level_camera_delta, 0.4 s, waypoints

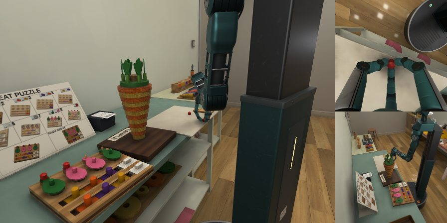R 192 399 1100, 0 100 0, -59 0 -81, 17, tips 0 -17 153, 15 9 153, -13 8 153. Base. Camera 1185, -1 30 95, 100 3 0

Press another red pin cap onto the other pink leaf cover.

R497469496500499500495t500524485i469482476m531482475 B500500500
